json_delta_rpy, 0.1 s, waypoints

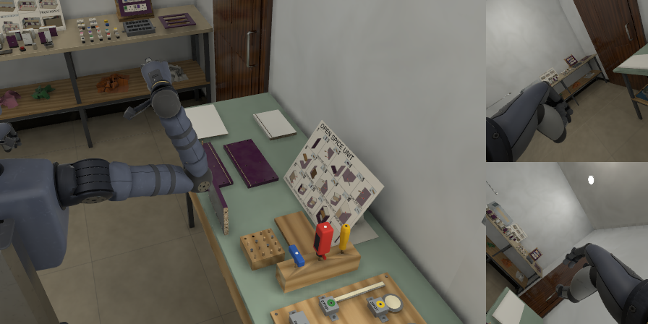R 342 -432 1447, 79 -15 -59, 61 26 75, 45, tips 15 17 124, 24 77 125, 7 77 125, -10 40 66, -21 39 60. L 498 50 1183, 43 -22 -88, -87 14 -46, 0, tips 21 -44 80, 17 -48 124, 6 -43 74, -10 -40 66, -22 -39 60. Base. Camera -871 -386 2086, 75 -20 -63, -25 -97 1

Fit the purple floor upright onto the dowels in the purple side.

{"right": {"position": {"x": -34.7, "y": -94.3, "z": 0.0}, "rotation": {"roll": -5.5, "pitch": -7.3, "yaw": -9.2}, "thumb": {"thumb_x": 0.1, "thumb_y": -0.4, "thumb_z": 0.0}, "index": {"index_x": 0.7, "index_y": -0.6, "index_z": -0.1}, "middle": {"middle_x": 0.0, "middle_y": 0.2, "middle_z": 0.0}, "ring": {"ring_x": -0.1, "ring_y": 0.0, "ring_z": -0.8}, "little": {"little_x": -0.3, "little_y": 0.0, "little_z": 0.3}}, "left": {"position": {"x": -1.3, "y": 0.0, "z": 0.3}, "thumb": {"thumb_x": 0.0, "thumb_y": -0.1, "thumb_z": -0.3}, "index": {"index_x": -0.5, "index_y": -0.8, "index_z": 0.4}, "middle": {"middle_x": -0.4, "middle_y": 0.3, "middle_z": -0.3}, "ring": {"ring_x": 0.1, "ring_y": 0.2, "ring_z": 0.5}, "little": {"little_x": 0.2, "little_y": 0.0, "little_z": 0.4}}, "base": {"forward": 0.1, "left": 0.0, "turn_left": 0.0}}
